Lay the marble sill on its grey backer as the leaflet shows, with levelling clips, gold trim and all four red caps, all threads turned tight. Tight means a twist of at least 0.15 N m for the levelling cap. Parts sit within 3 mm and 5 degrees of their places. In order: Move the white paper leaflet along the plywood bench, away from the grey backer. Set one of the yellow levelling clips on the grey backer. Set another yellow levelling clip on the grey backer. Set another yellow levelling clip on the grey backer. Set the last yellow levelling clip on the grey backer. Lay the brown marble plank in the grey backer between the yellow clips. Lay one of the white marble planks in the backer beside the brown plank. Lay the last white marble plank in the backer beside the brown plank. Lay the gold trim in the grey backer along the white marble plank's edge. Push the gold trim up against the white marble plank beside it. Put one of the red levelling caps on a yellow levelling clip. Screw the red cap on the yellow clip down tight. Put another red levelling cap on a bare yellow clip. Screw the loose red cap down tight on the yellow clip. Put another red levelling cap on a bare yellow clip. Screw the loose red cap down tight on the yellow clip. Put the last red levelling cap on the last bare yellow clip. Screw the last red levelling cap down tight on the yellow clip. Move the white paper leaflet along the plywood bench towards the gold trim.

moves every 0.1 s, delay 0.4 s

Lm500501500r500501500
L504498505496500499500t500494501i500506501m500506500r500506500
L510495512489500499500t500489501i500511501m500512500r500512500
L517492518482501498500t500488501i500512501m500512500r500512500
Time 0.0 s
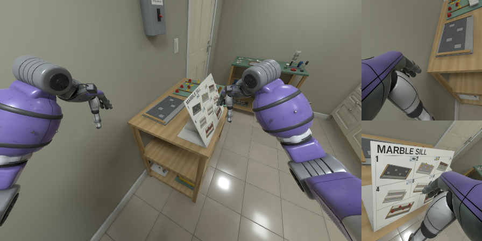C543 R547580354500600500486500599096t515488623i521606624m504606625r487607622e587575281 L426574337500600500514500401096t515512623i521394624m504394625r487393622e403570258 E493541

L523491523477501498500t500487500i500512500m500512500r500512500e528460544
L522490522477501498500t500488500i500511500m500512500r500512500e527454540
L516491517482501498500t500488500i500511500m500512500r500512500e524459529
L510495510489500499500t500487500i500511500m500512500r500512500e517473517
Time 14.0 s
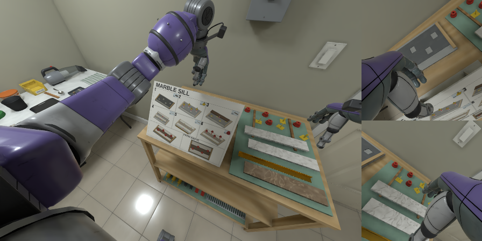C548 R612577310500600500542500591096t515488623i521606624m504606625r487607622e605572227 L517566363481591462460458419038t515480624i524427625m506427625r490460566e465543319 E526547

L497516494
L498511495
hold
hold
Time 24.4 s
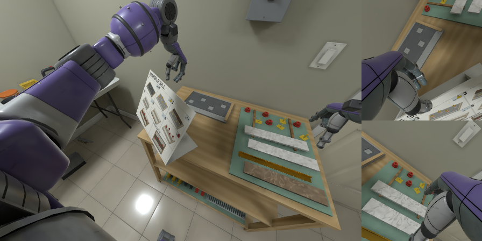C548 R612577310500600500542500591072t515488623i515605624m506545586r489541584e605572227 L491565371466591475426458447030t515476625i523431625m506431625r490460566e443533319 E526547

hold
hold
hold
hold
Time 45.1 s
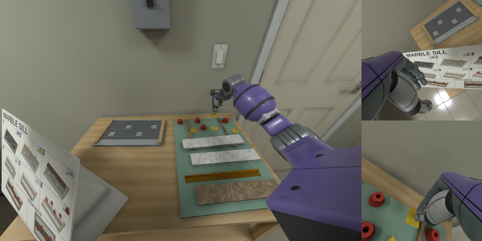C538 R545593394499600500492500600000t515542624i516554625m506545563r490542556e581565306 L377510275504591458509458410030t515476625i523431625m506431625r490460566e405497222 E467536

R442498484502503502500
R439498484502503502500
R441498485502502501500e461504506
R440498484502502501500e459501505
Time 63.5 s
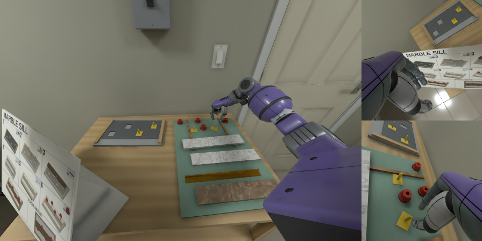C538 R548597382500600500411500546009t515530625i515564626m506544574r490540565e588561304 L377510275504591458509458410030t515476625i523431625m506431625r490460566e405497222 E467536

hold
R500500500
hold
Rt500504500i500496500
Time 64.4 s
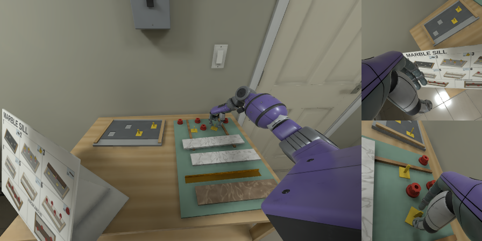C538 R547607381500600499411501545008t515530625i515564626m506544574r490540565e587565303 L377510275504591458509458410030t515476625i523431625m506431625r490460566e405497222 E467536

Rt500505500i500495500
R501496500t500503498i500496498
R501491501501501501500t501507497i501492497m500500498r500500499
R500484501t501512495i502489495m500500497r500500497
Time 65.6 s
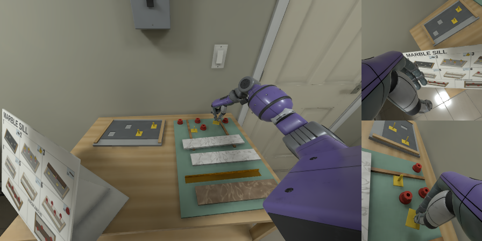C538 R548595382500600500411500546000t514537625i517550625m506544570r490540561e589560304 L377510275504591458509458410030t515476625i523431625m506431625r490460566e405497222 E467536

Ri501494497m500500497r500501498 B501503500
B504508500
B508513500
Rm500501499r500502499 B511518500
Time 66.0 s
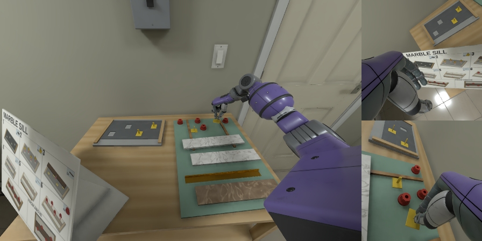C538 R547593381500600500411500546000t514537625i517550625m506544566r490541558e589560304 L377510275504591458509458410030t515476625i523431625m506431625r490460566e405497222 E467536

B513523500
B515527500
B518531500
B519534500
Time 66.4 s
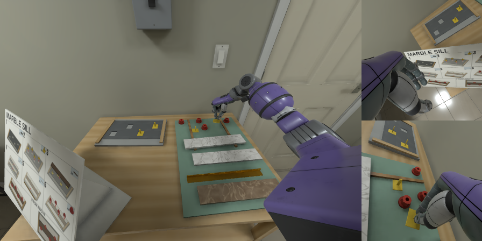C538 R547593382500600500411500546000t514537625i517550625m506544564r490542556e588560304 L377510275504591458509458410030t515476625i523431625m506431625r490460566e404498222 E467536

B520535500
B521536500
B522537500
Rt503514495i501495497 B521537500
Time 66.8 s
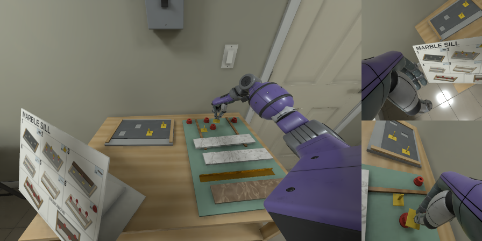C538 R547593382500600500411500546000t514537625i517550625m506545563r490543555e586560304 L377510275504591458509458410030t515476625i523431625m506431625r490460566e402498222 E467536

B520535500
B518532500
B517530500
B516527500
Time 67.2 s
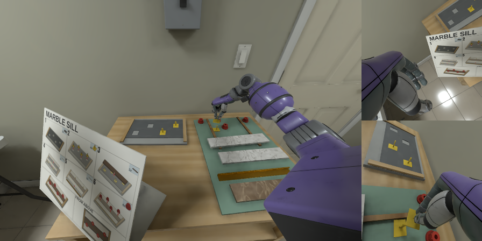C538 R547593382500600500411500546000t514537625i517550625m506545563r490543555e589560304 L377510275504591458509458410030t515476625i523431625m506431625r490460566e405498222 E467536

B513523500
B510518500
B507513500
B505508500
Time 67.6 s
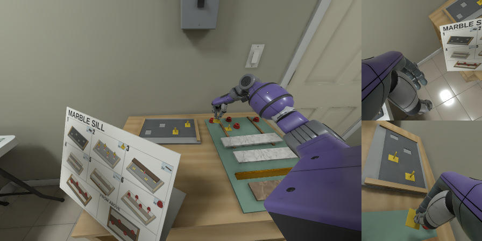C538 R547593381500600500411500546000t515537624i517550625m506545563r490543555e589560304 L377510275504591458509458410030t515476625i523431625m506431625r490460566e405498222 E467536

hold
hold
hold
hold
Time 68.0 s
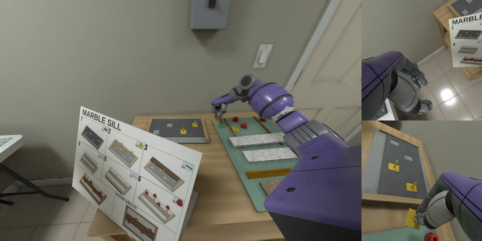C538 R548593382500600500411500546000t515537624i517550625m506545563r490543555e589560304 L377510275504591458509458410030t515476625i523431625m506431625r490460566e405498222 E467536

hold
R483499498500507501500
R466498497500515501500
R452498495500521502500t504514495
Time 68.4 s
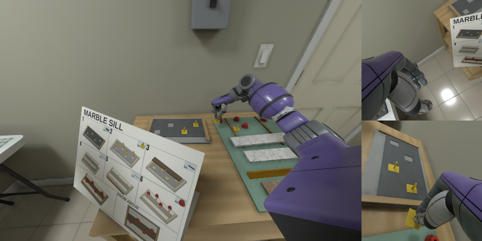C538 R547593381500600500411500546000t515537624i517550625m506545563r490543555e589560304 L377510275504591458509458410030t515476625i523431625m506431625r490460566e405497222 E467536

R446497494500525502500
R442498493501527503500
R440497494501527503500
R441497494501527503500
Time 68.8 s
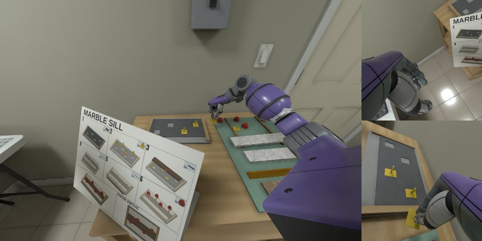C538 R540593381499600500416499555000t515537624i517550625m506545563r490543555e589561303 L377510275504591458509458410030t515476625i523431625m506431625r490460566e405497222 E467536

R441497494502527502500
R440497493502527502500
R441496494502527502500
R440496494502528502500
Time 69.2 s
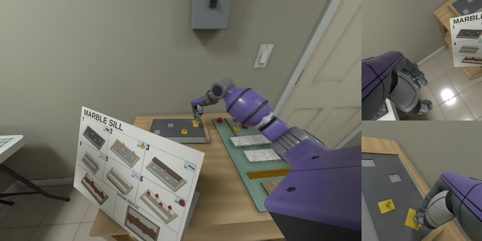C538 R516592378496600501443497582000t515537624i517550625m506545563r490543555e581567305 L377510275504591458509458410030t515476625i523431625m506431625r490460566e405498222 E467536

R443498494502526502500
R449507494502523501500
R461517496502518500500
R478524498502510500500
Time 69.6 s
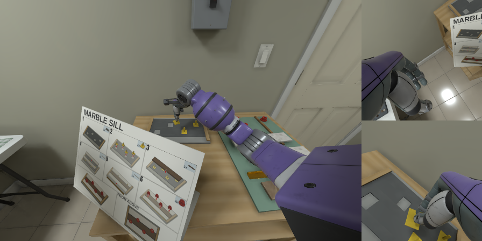C538 R491591374494600505480494598000t515537624i517550625m506545563r490543555e557574310 L377510275504591458509458410030t515476625i523431625m506431625r490460566e405497222 E467536

R492526499501504500500
R500518500
R501507500
hold
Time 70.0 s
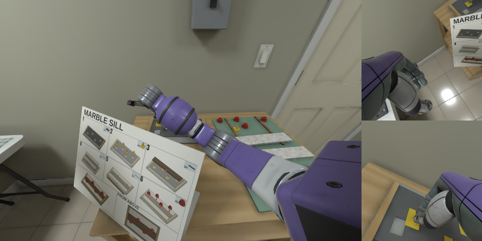C538 R471592372495599509511491599000t516537624i517550625m506545563r490543555e531574309 L377510275504591458509458410030t515476625i523431625m506431625r490460566e405498222 E467536

hold
R500505499502497501500
R499510499503495502500
R500510499502496501500
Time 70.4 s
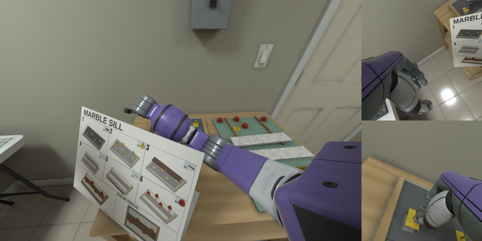C538 R467600371496599511517490598000t516537624i517550625m506545563r490543555e529576307 L377510275504591458509458410030t515476625i523431625m506431625r490460566e405497222 E467536

R501506499
R501503499
R502502498
R501502500497500498500
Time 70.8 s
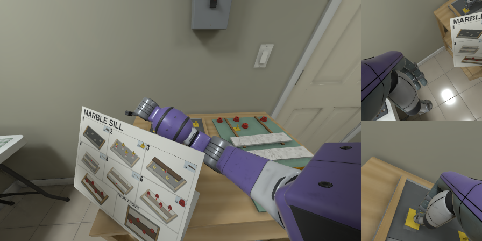C538 R467603371494599513513488598000t516537624i517550625m506545563r490543555e532578306 L377510275504591458509458410030t515476625i523431625m506431625r490460566e405498222 E467536

R499502502494500495500
R497503503493500494500
R497503503493500494500
R497503503494500495500
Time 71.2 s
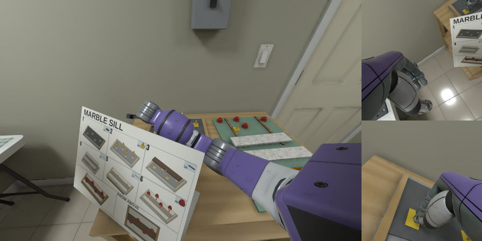C538 R467604371493599513512488598000t516537624i517550625m506545563r490543555e533580306 L377510275504591458509458410030t515476625i523431625m506431625r490460566e405497222 E467536

R497502502496500497500
R498501501498500498500
hold
hold
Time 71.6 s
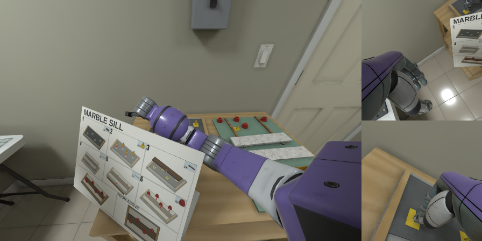C538 R467606372501600504511496599000t516538624i517550625m506545563r490543555e527576307 L377510275504591458509458410030t515476625i523431625m506431625r490460566e405498222 E467536

Rt503511497i501496499
Rt501504499i500499500
Rt500499500i500501500
Rt500499500
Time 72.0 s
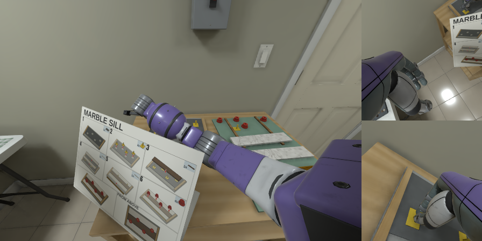C538 R466606372505600500511499599000t515538624i517550625m506545563r490543555e524573308 L377510275504591458509458410030t515476625i523431625m506431625r490460566e405498222 E467536

Rt501498500i500502501
Rt501498500
Rt501495499i499509501m500500502r500499502
Rt500490500i497518500m500499506r500499505
Rt500492500i498514500r500499505
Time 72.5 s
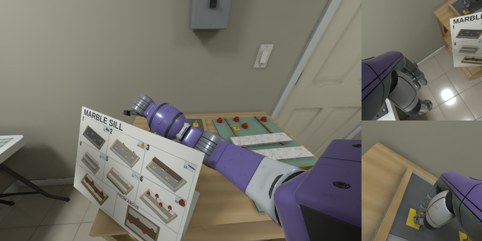C538 R466606372505600500511499599000t514535625i517550625m506545563r490543555e524573308 L377510275504591458509458410030t515476625i523431625m506431625r490460566e405498222 E467536

Rt500497500r500499505
Rt500502500i500501499m500500502r500499505
Rt500504500m500500502r500499504
R500498500t500503500m500500502r500499503
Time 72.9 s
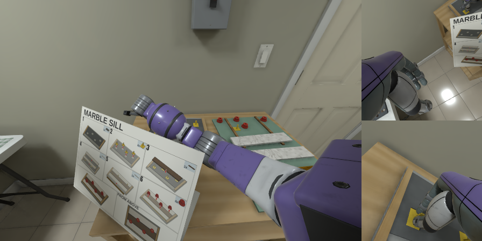C538 R466606372505600500511499599005t515530624i516557627m506544565r490543558e524573308 L377510275504591458509458410030t515476625i523431625m506431625r490460566e405497222 E467536

R500489500i500499500m500500502r500499502
R501478500m500500502
R506472501500502500500m500500502
R515471501500506500500m500500502e508489509
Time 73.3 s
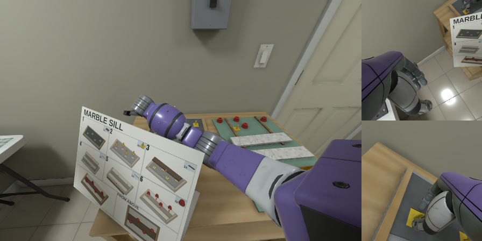C538 R466606372505600500511499599012t515528624i515565626m506544569r490541563e524573308 L377510275504591458509458410030t515476625i523431625m506431625r490460566e405497222 E467536

R534481502500512501500m500500502
R551495502500518501500
R558502503500521500500
R560503503500521500500
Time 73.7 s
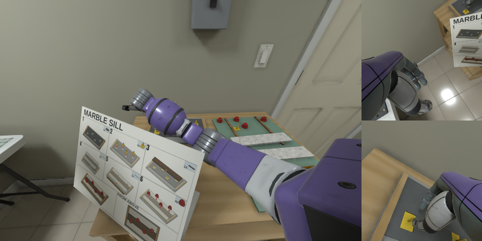C538 R467598372505600500512499599009t515530624i515564626m506543572r490540566e524571309 L377510275504591458509458410030t515476625i523431625m506431625r490460566e405497222 E467536

R559503503500521500500
R560502503500522500500
R559502503500521500500e537494502
R560502503500521500500e552476508
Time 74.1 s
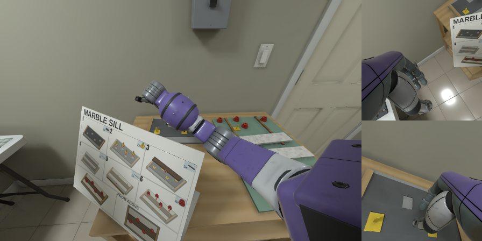C538 R486594373503600500536499593009t515530624i515564625m506543574r490540566e535572311 L377510275504591458509458410030t515476625i523431625m506431625r490460566e405497222 E467536

R560502502500522500500e554468508
R560502502500522500500e544474502
R560502502500521500500e537480498
R559502503500521501500e532484495
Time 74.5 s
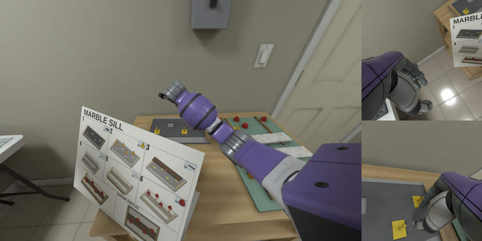C538 R512595375502600499563499578009t515530624i515564625m506543574r490540566e550574311 L377510275504591458509458410030t515476625i523431625m506431625r490460566e405497222 E467536

R558502503500521501500
R558501503501521500500
R558502502501520499500
R557502502500520499500
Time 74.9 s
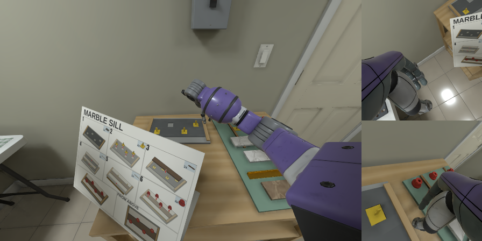C538 R535596377502600499582499557009t515530624i515564625m506543574r490540566e570562313 L377510275504591458509458410030t515476625i523431625m506431625r490460566e405498222 E467536

R547501502500517500500
R536501502501513500500
R520501501501507499500
hold
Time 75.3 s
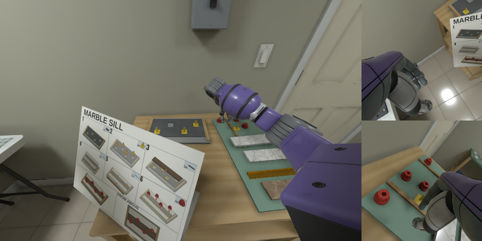C538 R563596378501600500597499525009t515530624i515564625m506543574r490540566e580559310 L377510275504591458509458410030t515476625i523431625m506431625r490460566e405497222 E467536

hold
R499500500500500500500
R500501500
R500510503500500501500
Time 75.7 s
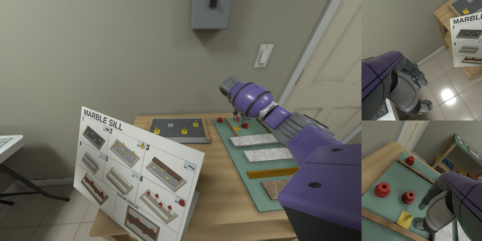C538 R579597379501600500600499506009t515530624i515564625m506543574r490540566e583557309 L377510275504591458509458410030t515476625i523431625m506431625r490460566e405497222 E467536

R500520505500499501500
R500522503
R500519501
R500510500
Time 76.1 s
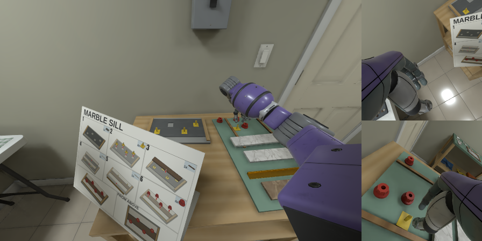C538 R579597379501600500600499505009t515530624i515564625m506543574r490540566e583557309 L377510275504591458509458410030t515476625i523431625m506431625r490460566e405497222 E467536

R500503500
hold
hold
Rt500505500i501495500
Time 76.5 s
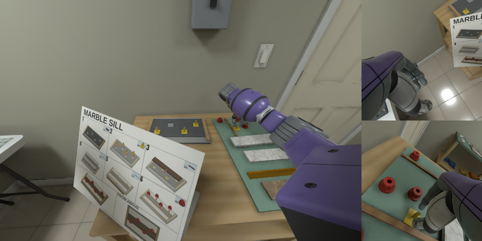C538 R579605381500600500600500506009t515530624i515564625m506543574r490540566e581560309 L377510275504591458509458410030t515476625i523431625m506431625r490460566e405497222 E467536

hold
Rt500505500i501495500
Rt500504500i500495500
Rt500504500i500495500
Rt499504500i500495500
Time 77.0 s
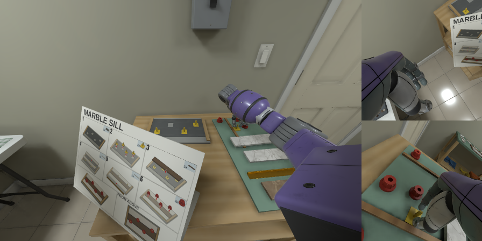C538 R579606381500600500600500506005t515532624i516562626m506543574r490540566e581560309 L377510275504591458509458410030t515476625i523431625m506431625r490460566e405497222 E467536

Rt500504500i501494500
Rt500505500
Rt500503499
Rt501507497i501493497m500500499r500500499
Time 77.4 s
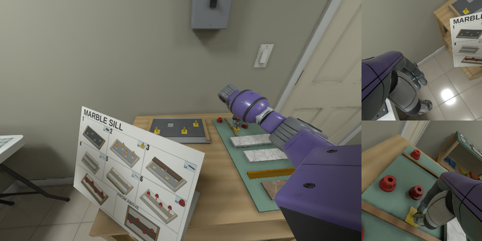C538 R579606381500600500600500506000t515537624i516556626m506543574r490540566e581560309 L377510275504591458509458410030t515476625i523431625m506431625r490460566e405497222 E467536

Rt501511495i502488495m500500497r500500497
hold
R500498500500500501500t501511496m500500497r500500497
R500494500m500500497r500500497
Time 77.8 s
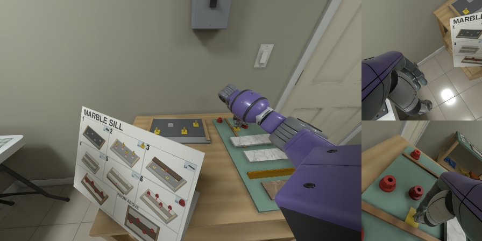C538 R579606381500600500600500506000t515539625i517554626m506543574r490540566e581560309 L377510275504591458509458410030t515476625i523431625m506431625r490460566e405497222 E467536

R500487500m500500497e502492503
R500481500m500500497r500500497
R500476500
R500475500m500500497r500501497
